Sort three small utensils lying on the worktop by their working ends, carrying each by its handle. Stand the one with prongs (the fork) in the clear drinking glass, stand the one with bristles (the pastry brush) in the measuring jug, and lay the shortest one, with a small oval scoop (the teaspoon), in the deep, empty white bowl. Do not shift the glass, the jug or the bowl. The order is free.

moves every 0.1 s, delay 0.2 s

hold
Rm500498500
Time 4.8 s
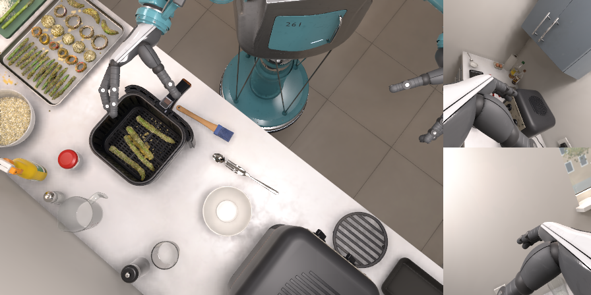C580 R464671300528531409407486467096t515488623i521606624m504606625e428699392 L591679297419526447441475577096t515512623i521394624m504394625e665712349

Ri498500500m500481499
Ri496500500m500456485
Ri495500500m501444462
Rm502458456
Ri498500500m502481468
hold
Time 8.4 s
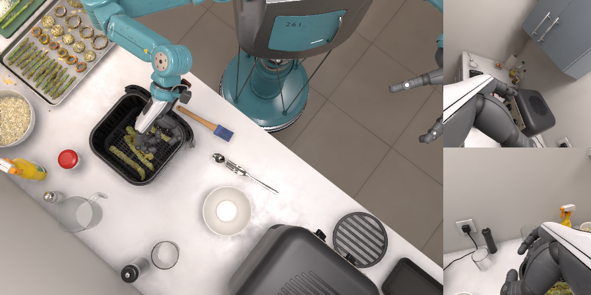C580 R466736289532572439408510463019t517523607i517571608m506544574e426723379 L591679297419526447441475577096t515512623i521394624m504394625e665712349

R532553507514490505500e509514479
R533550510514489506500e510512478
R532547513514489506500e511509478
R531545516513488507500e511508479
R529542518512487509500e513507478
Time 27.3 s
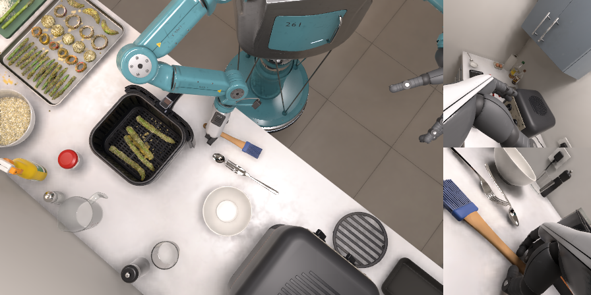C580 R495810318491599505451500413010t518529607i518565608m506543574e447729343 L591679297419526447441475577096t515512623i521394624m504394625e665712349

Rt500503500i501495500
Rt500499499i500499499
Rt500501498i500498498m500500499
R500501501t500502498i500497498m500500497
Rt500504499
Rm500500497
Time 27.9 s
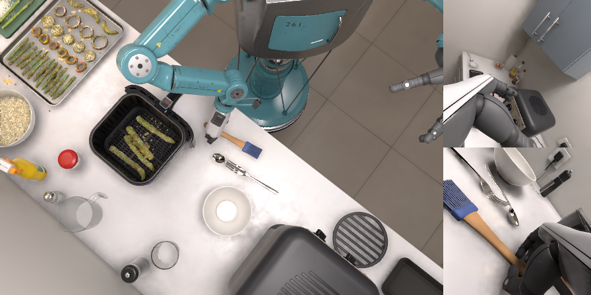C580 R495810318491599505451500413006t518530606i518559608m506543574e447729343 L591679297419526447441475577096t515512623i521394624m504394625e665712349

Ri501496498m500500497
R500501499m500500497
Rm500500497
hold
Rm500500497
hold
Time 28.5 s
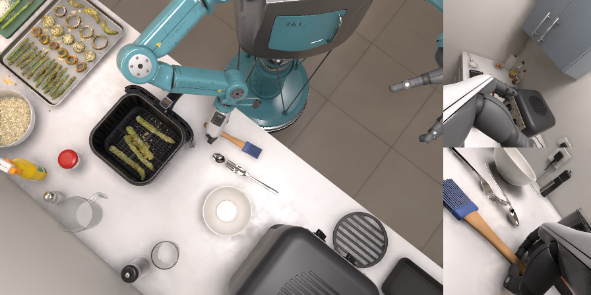C580 R495810318491599505451500413004t518532606i518560608m506544568e447730343 L591679297419526447441475577096t515512623i521394624m504394625e665712349

hold
R501498500501500501500m500501498
R501494500502500503500
R501491499502500504500
R501490499502500505500
R501489499503500505500
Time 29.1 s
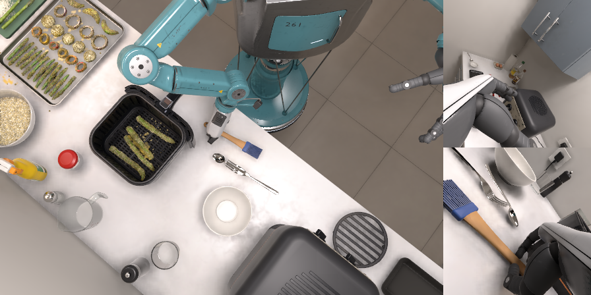C580 R495808318488599507451500413005t518532606i518560608m506545564e448729342 L591679297419526447441475577096t515512623i521394624m504394625e665712349

R501488499503501506500
R501486499504500506500
R501485499504500507500
R501483499505500508500
R502481499505500509500
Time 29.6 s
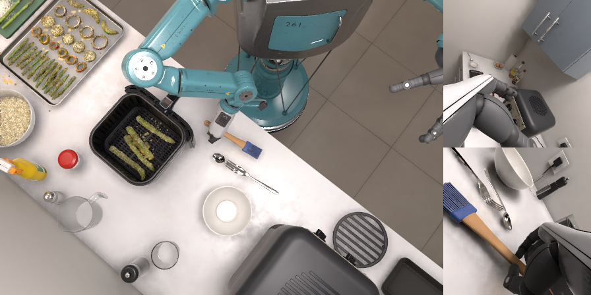C580 R496802317479597512451500413005t518532606i518560608m506545564e451726339 L591679297419526447441475577096t515512623i521394624m504394625e665712349

R502479498506500511500e516486487
R502477498507500512500e520481486
R501476498508500513500e523475486
R501475498508500514500e528470486
R501473497509500516500e532469487
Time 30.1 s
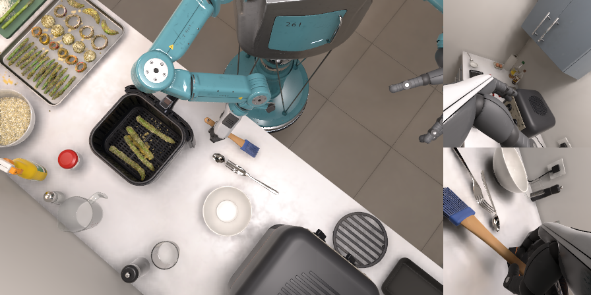C580 R496791317461589522451500413005t518532607i518560608m506545564e459720333 L591679297419526447441475577096t515512623i521394624m504394625e665712349

R501473496509500517500e534468490 Le500500500
R500475497509500517500e537469492
R500477498509499517500e537469495
R500473496508498515500e533467500
R498468495507497512500e524466506
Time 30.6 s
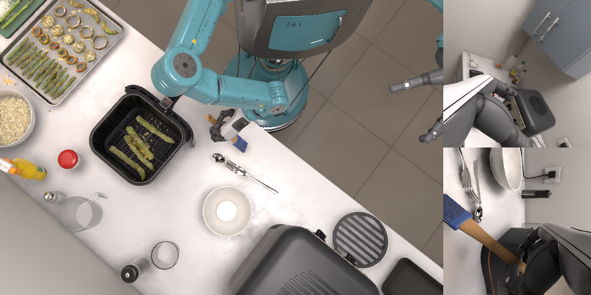C580 R495776316437570535451500413005t518532607i519559608m506545564e475704327 L591679297419526447441475577096t515512623i521394624m504394625e665712349

R495458493504495507500e509460515
R491451491502493503500e498454524
R486448488501492501500e486457529
R481450485500491501500
R473458481500491501500
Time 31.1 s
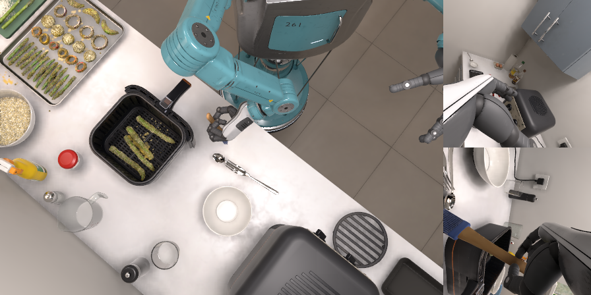C580 R492755313425556534459500409004t518532607i519559607m506545564e484684333 L591679297419526447441475577096t515512623i521394624m504394625e665712349

R464466477500491502500
R458475474500490502500
R455482472500489502500e454512522
R454486472500489502500e450525519
R452489471500490502500e450534518
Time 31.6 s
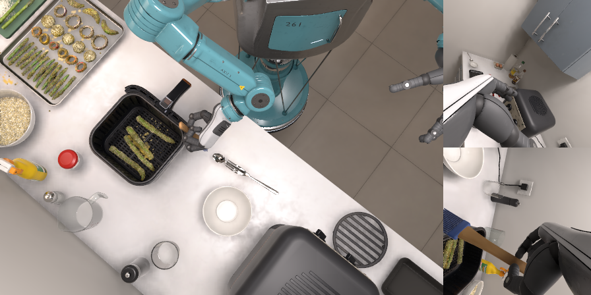C580 R474736301419555521475500403004t518532607i519559607m506545564e467674347 L591679297419526447441475577096t515512623i521394624m504394625e665712349

R452489471500490502500e455538518
R452490472500489502500e460540519
R453490472499489502500t501502498i500497500e467539518
R452491471499489502500e474535517
R451492471500489502500e480531515
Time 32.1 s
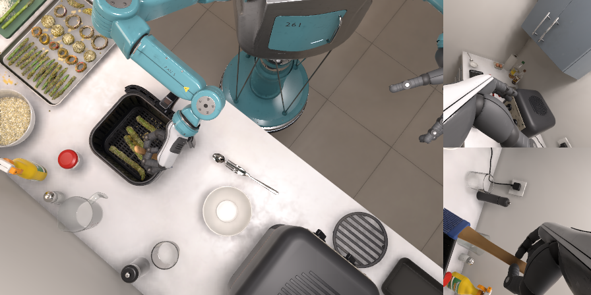C580 R452731287415553507492501400004t518532607i519559607m506545564e443691357 L591679297419526447441475577096t515512623i521394624m504394625e665712349

R451492471500489502500e486522513
R452491471499489502500
R452491471499490502500
R452492471499490501500
R453493470499490501500
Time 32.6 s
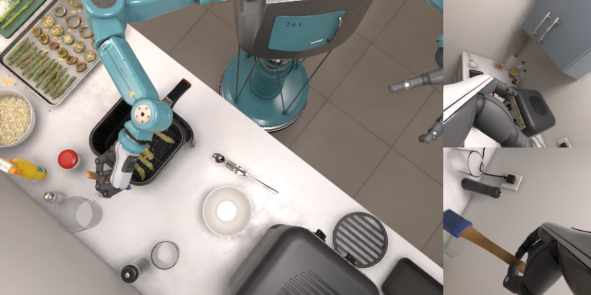C580 R424725269414550490512501401004t519532607i518559608m506545564e434704364 L591679297419526447441475577096t515512623i521394624m504394625e665712349

R455493471499490501500
R458493473499491501500
R463494476499493501500
R467495478499494501500
R472495481499495500500
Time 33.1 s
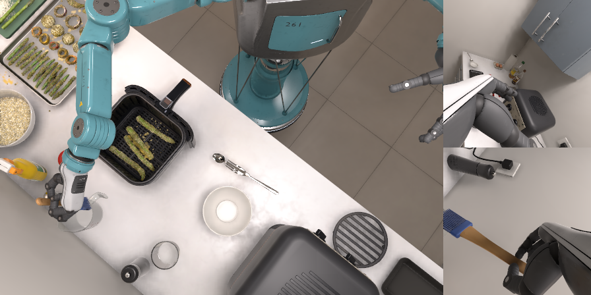C580 R399721255416548477527501404004t519532607i518559608m506545564e435705361 L591679297419526447441475577096t515512623i521394624m504394625e665712349

R476496484499496500500
R482497487499496501500
R487497489
R493498494
R498500497
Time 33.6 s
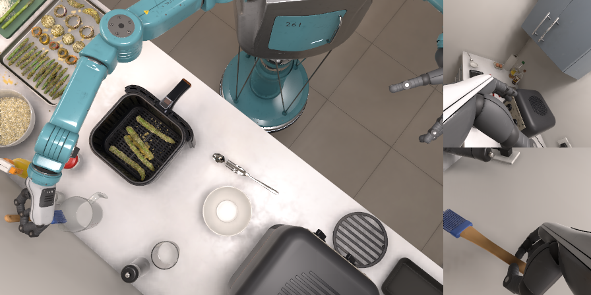C580 R387719247417547470534500406004t519532607i518559608m506545564e444705349 L591679297419526447441475577096t515512623i521394624m504394625e665712349

hold
R500500500
hold
R501503500 L500503499e497505497
R501510499e497514499 L500509499e491518491
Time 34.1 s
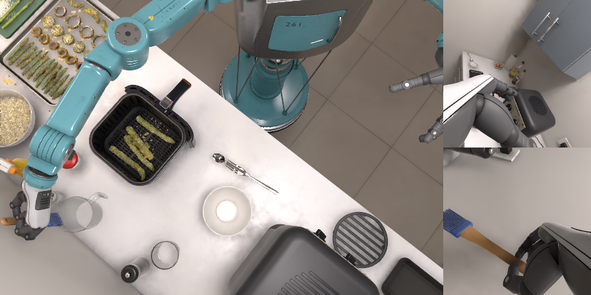C580 R385719245417547469535500406004t519532607i518559608m506545564e447705344 L591679297419526447441475577096t515512623i521394624m504394625e665712349

R500519498e495528498 L500518498e487531485
R499526498e493538499 L500526497e486538483
R499528499500500500500e491540500 L500529498e486540483
R500527501e492540500 L500527501500500500500e485538484
R500522501e494535500 L500522501e486532486
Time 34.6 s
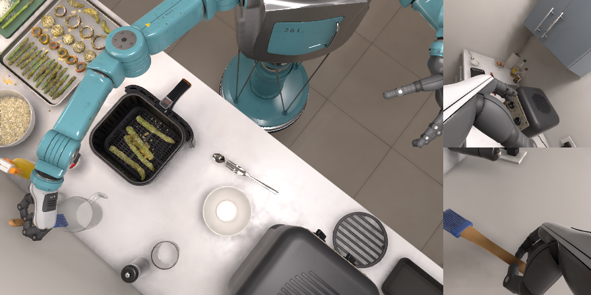C580 R385728244417547470535500406004t519532607i518559608m506545564e445716344 L591688296419526447441474577096t515512623i521394624m504394625e661723344

R500516501e496531498 L499518501e486526487
R500509501e498527496 L499511502e484520486
R500503502e500517497 Le486511489
Re500505498
hold
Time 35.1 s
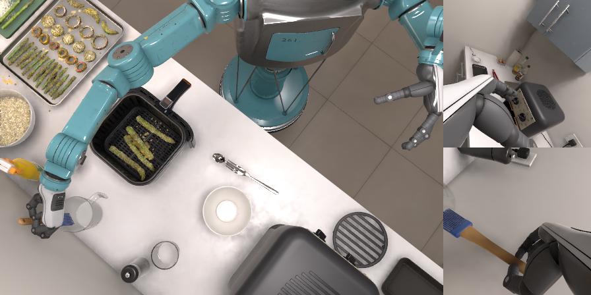C580 R385737245417547469535500406004t519532607i518559608m506545564e442734344 L591697297419526447441474577096t515512623i521394624m504394625e653739337

hold
hold
R501506499
R502509500500500499500
R500513500500500498500
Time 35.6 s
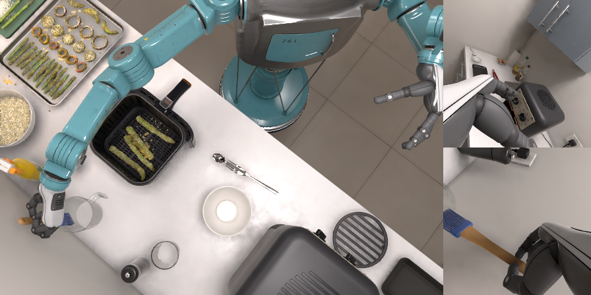C580 R385737245417547469535500406004t519532607i518559608m506545564e442735343 L591697297419526447441474577096t515512623i521394624m504394625e652740335

R498517499
R497521498501500498500
R496524498501500497500t499502498i501496498
R496526499
R497529499501500499500
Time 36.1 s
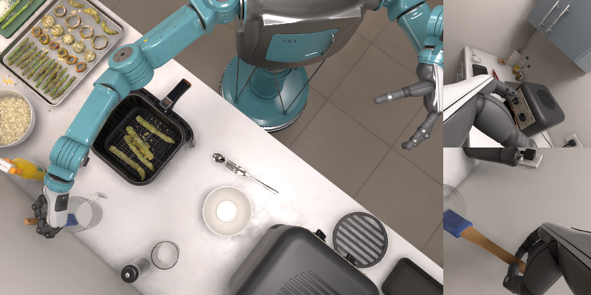C580 R385746245419550470535500406004t519532607i518559608m506545564e442738344 L591697297419526447441474577096t515512623i521394624m504394625e652740335

R498529499
R499528499500499499500
R499525500
R499521500500500500500
R500518500
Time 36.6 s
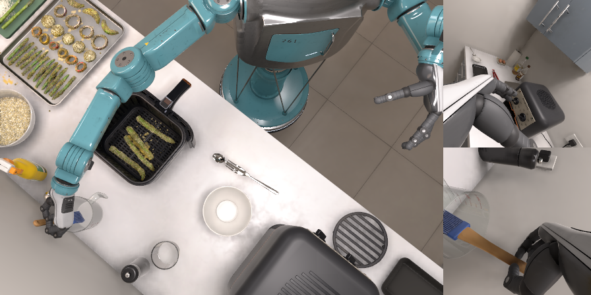C580 R383760244420552470535500406004t518532607i518559608m506545564e441743345 L591697297419526447441474577096t515512623i521394624m504394625e652740335

R500515500
R500511500
R500508500t500501499i500497499
R500505500i500499500
Rt500499500i500501500
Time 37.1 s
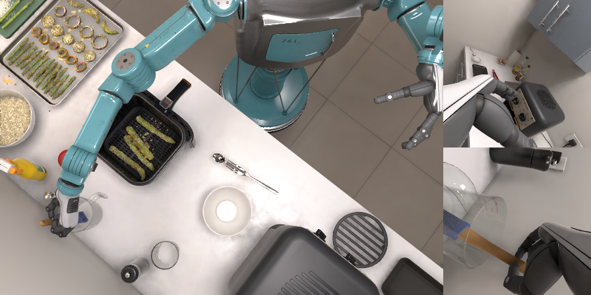C580 R383768244420552470535500406004t518532607i518559608m506545564e441747345 L591697297419526447441474577096t515512623i521394624m504394625e652740335

Rt500498500 L500500500
R500502500t500497500i500502500
Rt501497500i500503500
Rt500494501i499507500m500499503
Rt500495500i499508500m500499506
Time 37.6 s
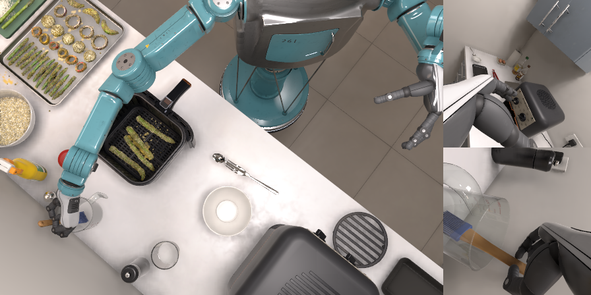C580 R383770244420552470535500406008t517530606i518561608m506545564e441748345 L591697297419526447441474577096t515512623i521394624m504394625e652740335

Rm500499507
Rm500500506
Rm500500504
Ri500500499m500500503
hold
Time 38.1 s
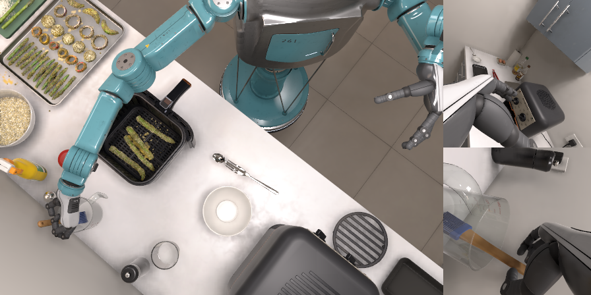C580 R383769244420552470535500406017t518525607i517569608m506543572e441748346 L591697297419526447441474577096t515512623i521394624m504394625e652740335

hold
R506497502
R514494505
R523490509
R530487511
R537483513
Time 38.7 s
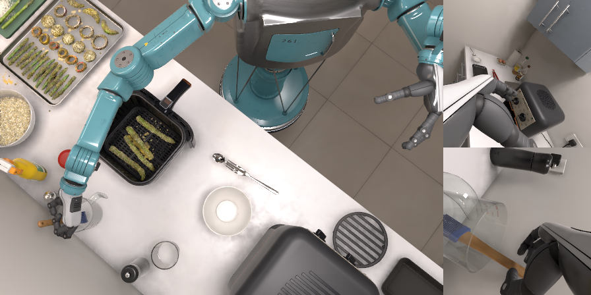C580 R386768245420552470535500406016t518525606i517569607m506543574e439748348 L591697297419526447441474577096t515512623i521394624m504394625e652740335

R543479515t500503500i500498500
R547477517t500501500i500499500
R549476517500500499500t500503499i500497499m500500498
R549475516500502495500t500503500i500497501m500500501
R549475516500504491500t500501500i500498500m499500500
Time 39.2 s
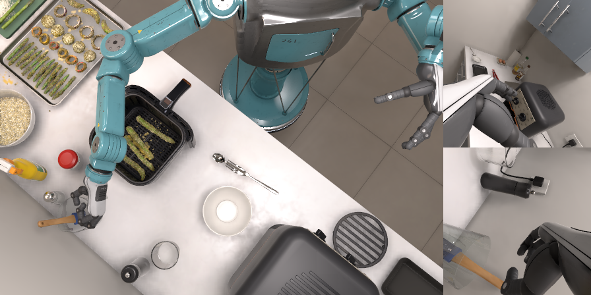C580 R406759252420551470535500406014t518526607i517568607m506543574e433746359 L591697297419526447441474577096t515512623i521394624m504394625e652740335

R550477516499506487500m500500501
R550480516499508484500i500499500e507496486
R550485516499509483500t500502499i501497499m500500498e508495484
R549488516499509482500t499500500i500499500m500501500
R548493515499508482500t500503499i500498499m500500499
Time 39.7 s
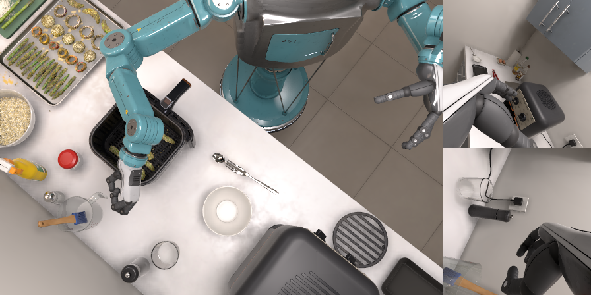C580 R432747261427564475527492404012t518528606i517566607m506543574e433744357 L591697297419526447441474577096t515512623i521394624m504394625e652740335

R546495514499508482500t500501501i499501501m500500502
R543499514499509482500m500500501
R542501514499509482500i500501501
R541504514499509482500
R539505513499509482500
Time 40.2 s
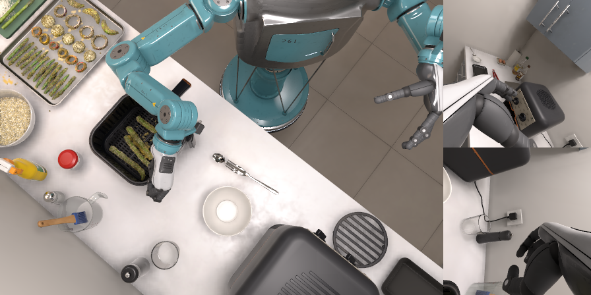C580 R457744270448583482508484402009t517530607i518565608m506543574e439744348 L591697297419526447441474577096t515512623i521394624m504394625e652740335

R538507513499508482500e510503489
R538509513499508482500e505498494
R538512514498509482500e501493498
R537516513498509482500e500493499
R535521512499508482500e501501499
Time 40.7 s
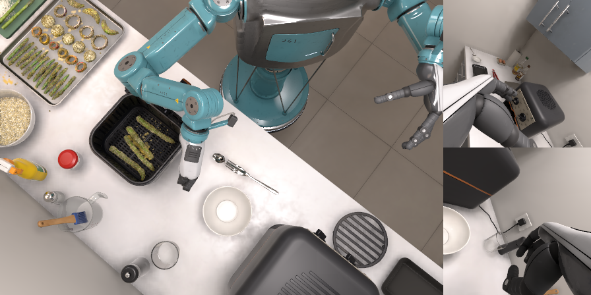C580 R479748277475596486487482402009t517530607i518565608m506543574e444745342 L591697297419526447441474577096t515512623i521394624m504394625e652740335

R533526512499508482500
R530532512498509481500
R527538510498509481500
R523544508499508482500
R519549508499508483500
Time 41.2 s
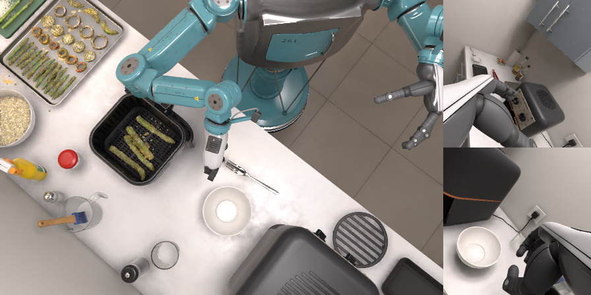C580 R498760284504599484466487407009t517530607i518565608m506543574e444748342 L591697297419526447441474577096t515512623i521394624m504394625e652740335

R514552507498508484500
R510552505498507485500
R506547503499505489500
R503539502500503493500
R501529501500502496500
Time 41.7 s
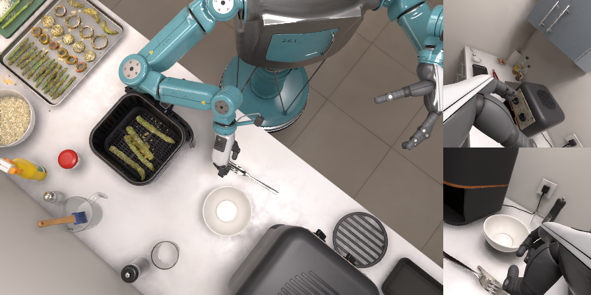C580 R508785287531593479451497413009t517530607i518565608m506543574e442761349 L591697297419526447441474577096t515512623i521394624m504394625e652740335

R500521500
R500511500
R500504500
hold
hold
